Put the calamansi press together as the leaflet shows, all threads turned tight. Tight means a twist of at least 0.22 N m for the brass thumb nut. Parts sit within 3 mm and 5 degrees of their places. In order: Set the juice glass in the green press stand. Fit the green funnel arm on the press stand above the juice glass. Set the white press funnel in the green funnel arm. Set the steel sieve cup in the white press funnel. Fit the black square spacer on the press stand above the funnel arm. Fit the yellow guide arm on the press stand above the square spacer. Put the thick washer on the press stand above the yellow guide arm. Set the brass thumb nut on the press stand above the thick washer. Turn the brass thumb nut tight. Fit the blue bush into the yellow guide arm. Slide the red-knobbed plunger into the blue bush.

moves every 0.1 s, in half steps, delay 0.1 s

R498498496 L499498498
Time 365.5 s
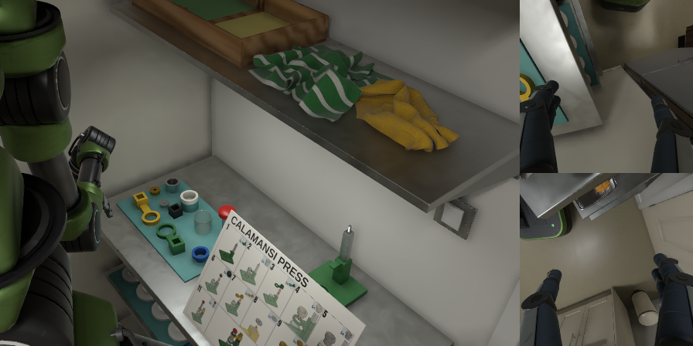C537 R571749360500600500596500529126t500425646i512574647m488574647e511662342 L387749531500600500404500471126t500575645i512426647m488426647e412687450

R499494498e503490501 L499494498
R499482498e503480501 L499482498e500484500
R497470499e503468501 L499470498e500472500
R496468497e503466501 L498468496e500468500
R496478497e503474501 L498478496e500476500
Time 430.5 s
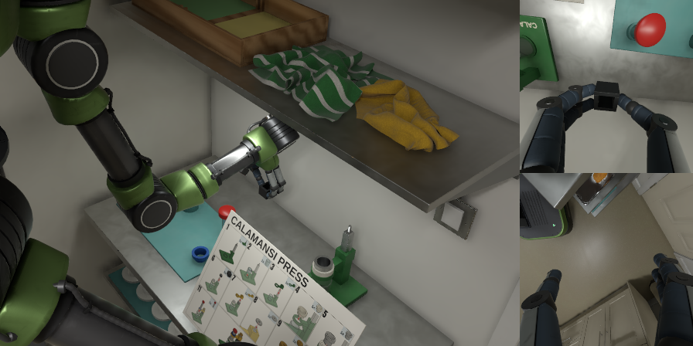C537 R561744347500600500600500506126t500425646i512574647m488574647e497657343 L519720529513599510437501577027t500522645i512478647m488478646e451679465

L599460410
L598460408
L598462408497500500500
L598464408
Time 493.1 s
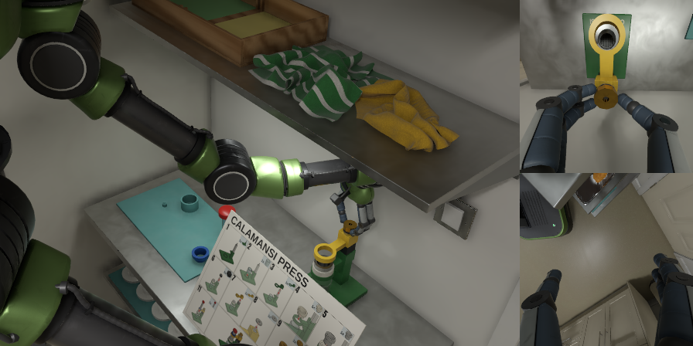C537 R561744347500600500600500506126t500425646i512574647m488574647e497658343 L564718494500600500449500586028t500524645i512478647m488480647e488658461

L497498500501650502500t500489496m500508497
L497498500503652500500t500488496i500510497m500509497
L497498500502650499500
L497496500502634496500
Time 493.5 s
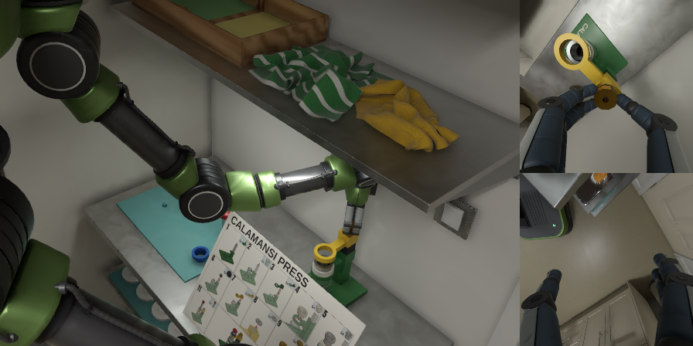C537 R561744347500600500600500506126t500425646i512574647m488574647e497658343 L565718494499600499527501596024t500522645i512480646m488481646e475669459

L497496500502610496500t500491497i500507498m500507498
Lt500497499i500503499m500502499
L497496500500522497500t500501500i500499500m500499500
L497498500499462498500t500502500i500498500m500498500
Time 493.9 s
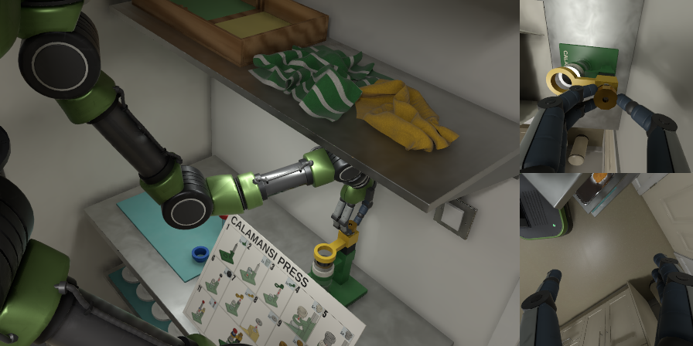C537 R561744347500600500600500506126t500425646i512574647m488574647e497658343 L565718494500600500580500560025t500522645i512479646m488481646e467673460

L496498501499416498500t500503500i500497500m500497500
L497498500500382500500t500503500i500496500m500497500
L497498500500370500500i500497500
L500496500502366499500
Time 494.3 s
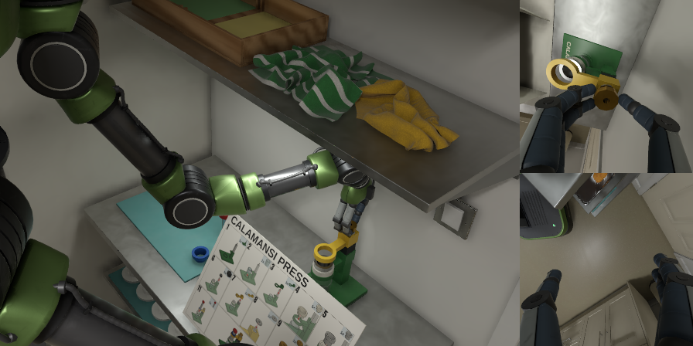C537 R560744347500600500600500506126t500425646i512574647m488574647e497658343 L564718494500600499556501583032t500526645i512476646m488478646e470672459

L498496501502364499500i500499500m500497500
L498496501503364500500t500501500i500499500
L497496500501368502500t500497500i500504500m500504500
L497496500501382502500m500504500
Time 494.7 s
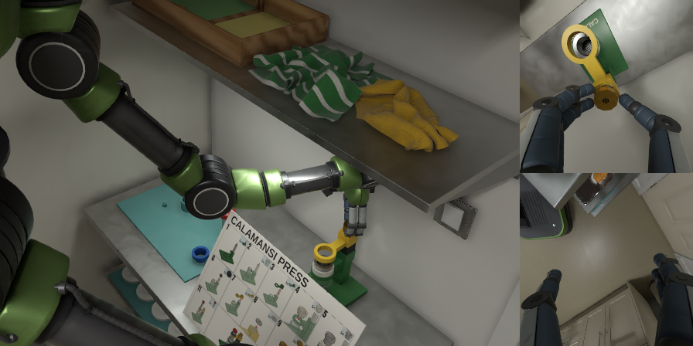C537 R561744347500600500600500506126t500425646i512574647m488574647e497658343 L564718494500600500475500597035t500527645i512474646m488475646e485661460

L496496501501408502500i500505500m500504500
L496496501500466500500t500497500i500504500m500504500
L494496500500526500500t500501500i500501500m500504500
L497498500500586500500t500497499i500503499m500503499
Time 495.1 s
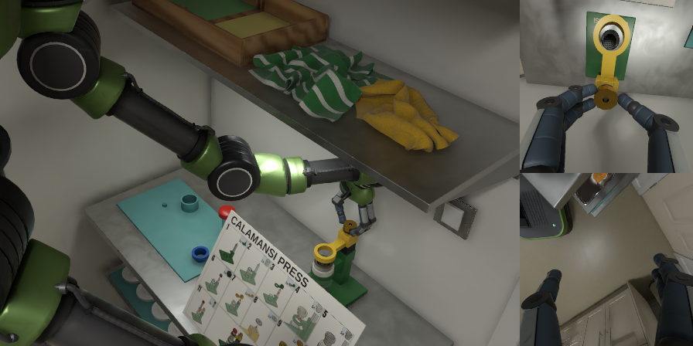C537 R561744347500600500600500506126t500425646i512574647m488574647e497658343 L564718494500600500435500576029t500524645i512478647m488478646e491655462

L497498500500622500500t500492498i500507498m500506498
L497498500500644500500t500488496i500510497m500508497
L497498500502652499500
L497498500502654499500t500489497i500510497m500508498
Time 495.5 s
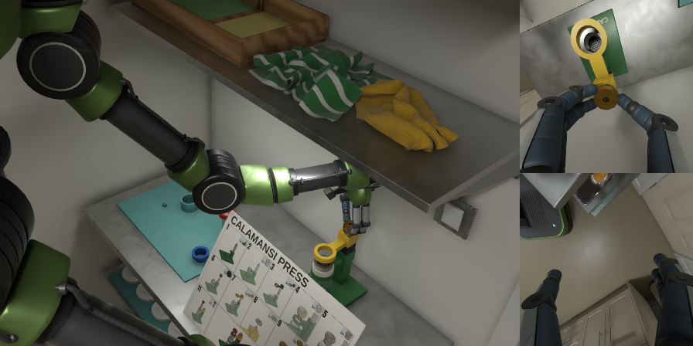C537 R561744347500600500600500506126t500425646i512574647m488574647e497658343 L564718494500600499485501599025t500522644i512479646m488481646e482664460

L497496500503650497500
L497496500503634497500
L497496500503610497500
L498496501502572496500
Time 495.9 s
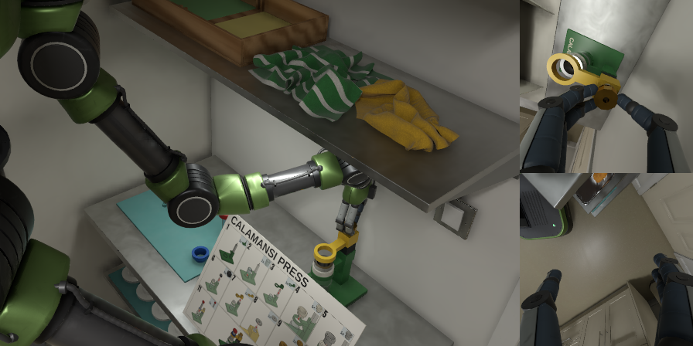C537 R561744347500600500600500506126t500425646i512574647m488574647e497658343 L565718494499600500563501578024t500522645i512480646m488481646e470672460

L498496501500538497500
hold
hold
hold
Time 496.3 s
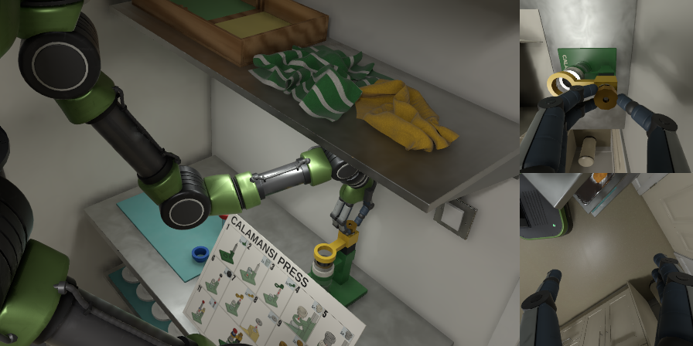C537 R561744347500600500600500506126t500425646i512574647m488574647e497658343 L565718494500600500584500555024t500522645i512480646m488481646e467674461

hold
L498496501500494500500t500495499i500505499m500504499
L498496501500484500500t500501500i500501500m500501500
L496498501500448500500t500502500i500499500m500499500
L496498501500410500500t500503500i500497500m500498500
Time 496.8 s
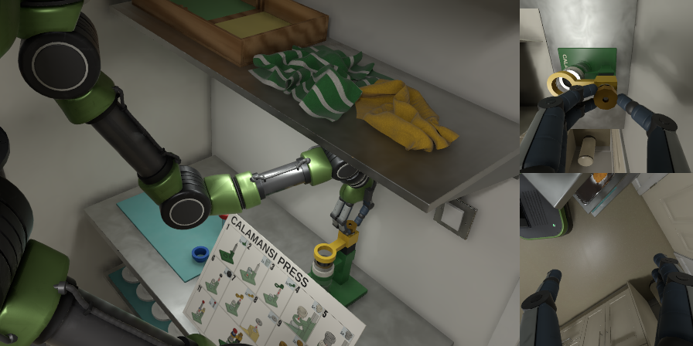C537 R561744347500600500600500506126t500425646i512574647m488574647e497658343 L565718494500600500582500557026t500523645i512479647m488480647e467673460

L497498500500382500500t500503500i500496500m500497500
L497498500502370499500m500497500
L500498500502366499500
L497498500502366499500i500498500m500497500
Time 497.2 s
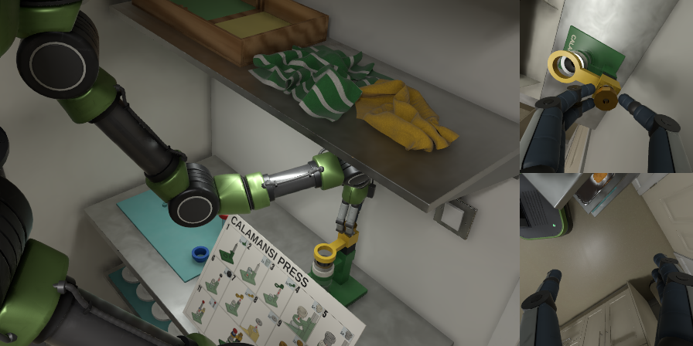C537 R560744347500600500600500507126t500425646i512574647m488574647e497658343 L564718494500600499540501592033t500526645i512476647m488477647e473670459

L497496500503364500500
L497496500503368500500t500497501i500505500m500505500
L497496500501382502500t500496501
L496496501501408502500i500506500
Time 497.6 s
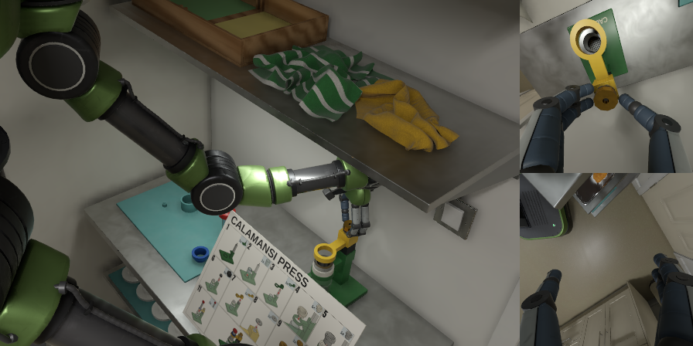C537 R561744347500600500600500506126t500425646i512574647m488574647e497658343 L564718494501600500458500591032t500525645i512476647m488477647e487659461

L496496501500466500500t500497500i500506500m500506500
L497496500500526500500i500502499m500502499
L497498500500584500500t500493498i500505498m500506498
L497498500500622500500t500488496i500508497m500509497
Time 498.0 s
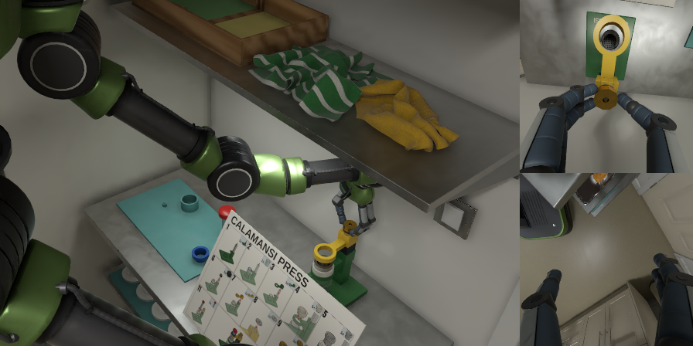C537 R561744347500600500600500506126t500425646i512574647m488574647e497658343 L564718494500600500439500579027t500524646i512479647m488479647e490656462

L497498500500642500500t500486494i500510496m500511496
L497496500500650500500t500486495
L497496500502652499500i500511496m500511496
L497496500502650499500i500510497
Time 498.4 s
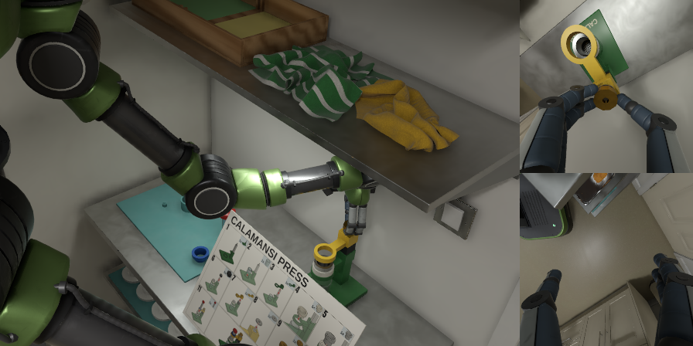C537 R561744347500600500600500506126t500425646i512574647m488574647e497658343 L564719494499600499506501600025t500522645i512480646m488480647e478667459

L497496500503634497500
L497496500502610496500t500490497i500508498m500508498
Lt500497499i500503499m500503499
L497496500500520497500t500501500i500499500m500499500
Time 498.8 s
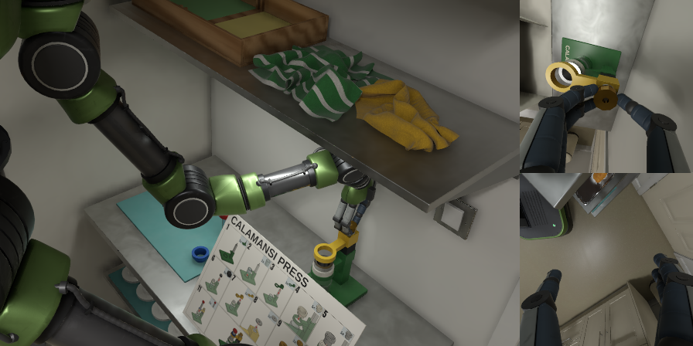C537 R561744347500600500600500506126t500425646i512574647m488574647e497658343 L565719494499600500578500563025t500522645i512480646m488480647e467673460

L497496500499462498500t500502500i500498500m500498500
L497496500500414500500t500503500i500497500m500497500
L497498500500382500500t500504500i500496500m500496500
L500498500500370500500t500503500
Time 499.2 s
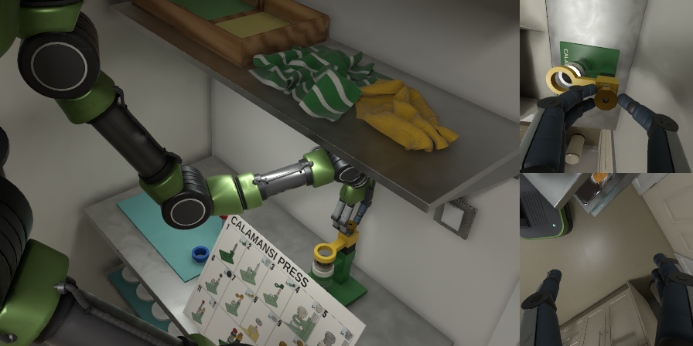C537 R560744347500600500600500506126t500425646i512574647m488574647e497658343 L564718494500600500563500577031t500525645i512478647m488477647e470672459

L500498500502366499500i500497500m500497500
L498496501502366499500i500498500
L497496500502364499500i500498500
L497496500502368499500t500496500i500505500m500505500
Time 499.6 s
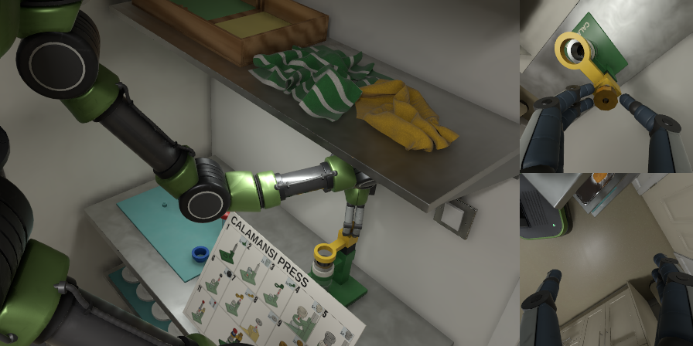C537 R561744347500600500600500507126t500425646i512574647m488574647e497658343 L564719494500600499494501600036t500528645i512474647m488474647e481664460

L497496500501382502500t500495500m500506500
L496496501501408502500
L496496501501466502500t500495500i500505500m500506500
L496496501500526500500t500501500i500501500m500506500
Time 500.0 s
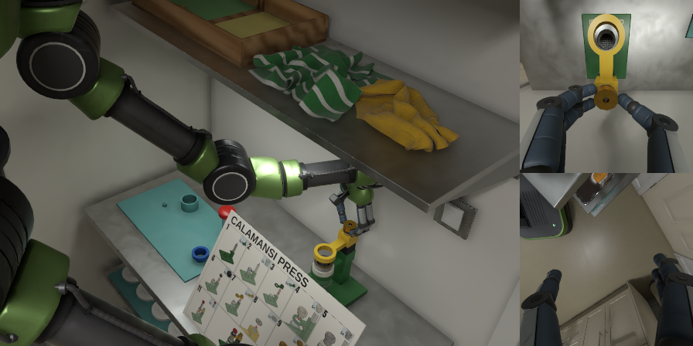C537 R561744347500600500600500506126t500425646i512574647m488574647e497658343 L564719494500600500440500580028t500524645i512478647m488479647e490656462

L497498500500584500500t500498499i500503499m500503499
L496498498500622500500t500493498i500507498m500505498
L496498498501644502500t500487496i500511497m500507497
L496498498501652502500t500487496i500511497m500508497
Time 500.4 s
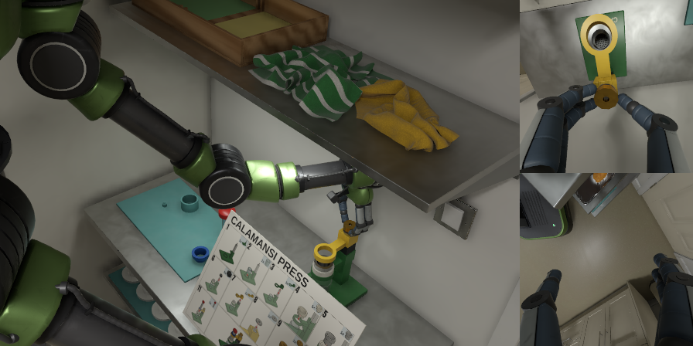C537 R561744347500600500600500506126t500425646i512574647m488574647e497658343 L565719494500600499464501593026t500523645i512479647m488481647e485661461

L497498500502654499500t500487496i500511497m500509497
L496496501502650499500
L496496501503636497500
L496496501503612497500
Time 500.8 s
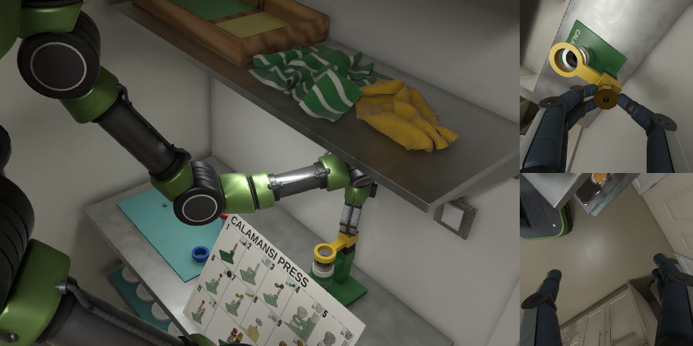C537 R561744347500600500600500506126t500425646i512574647m488574647e497658343 L565719494499600499555501584024t500522645i512480647m488482646e470672460

L498496501502574496500
hold
hold
hold
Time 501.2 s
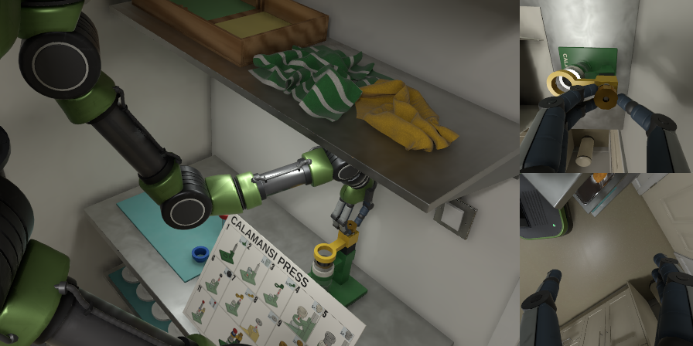C537 R561744347500600500600500506126t500425646i512574647m488574647e497658343 L565719493500600500583500556024t500522645i512480647m488482646e467673460

hold
hold
L497496503500496500500t500494498i500506498m500505498
L497496503500484500500t500501500i500501500m500501500
L497496503500448500500t500502500i500499500m500499500
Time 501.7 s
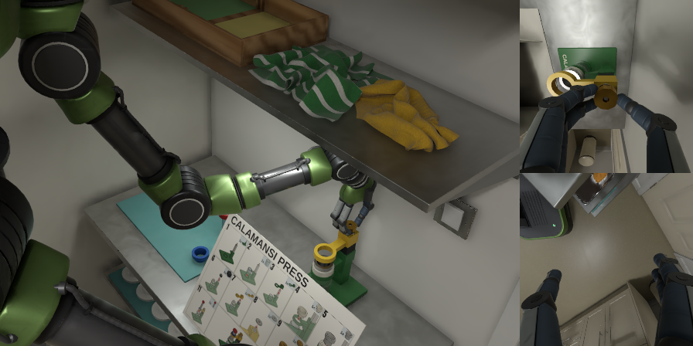C537 R561744347500600500600500506126t500425646i512574647m488574647e497658343 L565719493500600500583500556025t500522645i512479647m488481647e467674461

L497496503500410500500t500503500i500497500m500497500
L496498501502382499500t500503500i500496500m500496500
L497498500502370499500t500504500i500494500m500494500
L498498501502366499500i500496500
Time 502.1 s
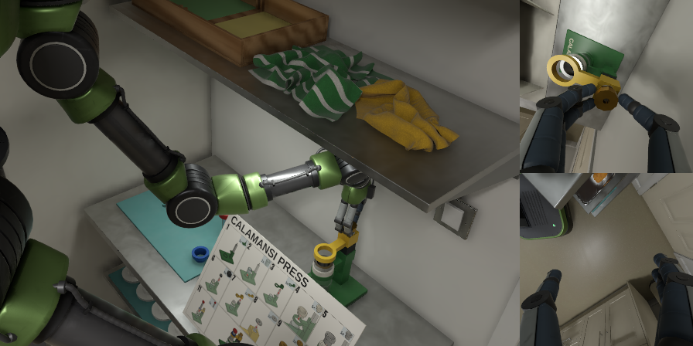C537 R560744347500600500600500507126t500425646i512574647m488574647e497658343 L564719494500600499540501592034t500527645i512476647m488476647e473670459

L500496500502366499500t500501500
L498496501503366500500
L497496500503368500500t500496500i500506499m500506499
L496496498501382502500t500495500
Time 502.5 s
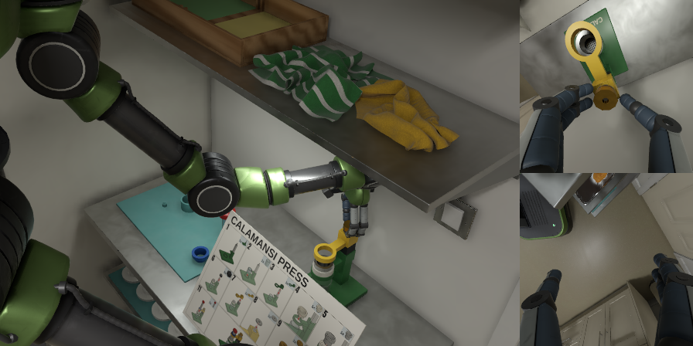C537 R561744347500600500600500506126t500425646i512574647m488574647e497658343 L564719494501600500466500594036t500527645i512474647m488474647e484662460

L494496500501406502500
L496496501500466500500t500495500i500505500m500505500
L497498500500526500500t500501500m500499500
L497498500500586500500t500498499i500501499m500502499
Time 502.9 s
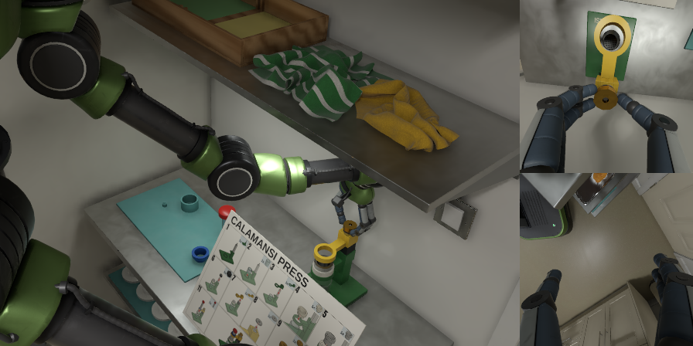C537 R561744347500600500600500506126t500425646i512574647m488574647e497658343 L564718494500600500439500579028t500524646i512479647m488478647e490656462

L497498500500622500500t500493498i500505498m500505498
L497498500500642500500t500487496i500509497m500509498
L497498500502650499500t500487496i500510497m500509498
L499498498502652499500i500510497
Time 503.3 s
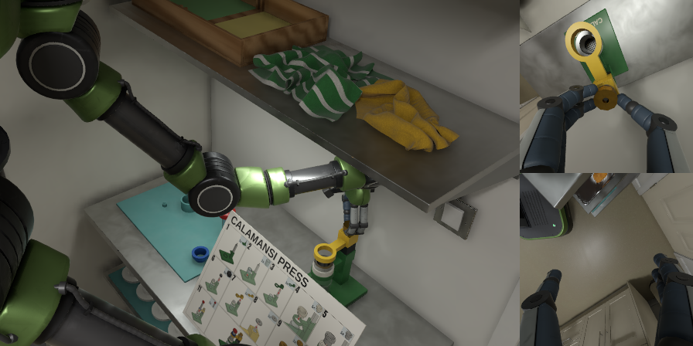C537 R560744347500600500600500506126t500425646i512574647m488574647e497658343 L564719494500600499506501600025t500522645i512480646m488480646e478667459

L499496498502650499500m500509497
L499496498502634499500
L497496500503610497500t500491497i500507498m500506498
Lt500497499i500502499m500502499
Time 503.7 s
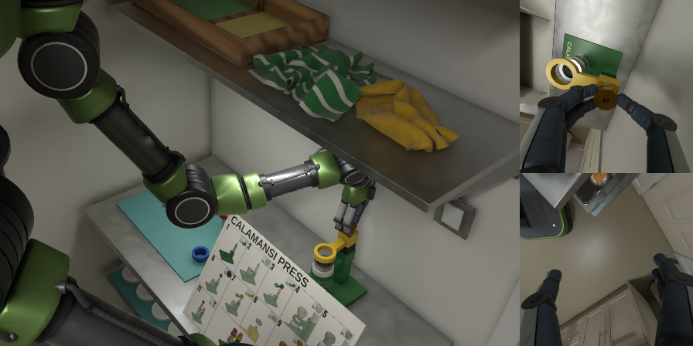C537 R561744347500600500600500506126t500425646i512574647m488574647e497658343 L564719494499600500569501572024t500522645i512480646m488481646e470672460

L497496500500520497500t500501500i500499500m500499500
L497498500499462498500t500502500i500498500m500498500
L497498500499414498500t500503500i500497500m500497500
L497498500500382500500t500503500i500496500m500496500
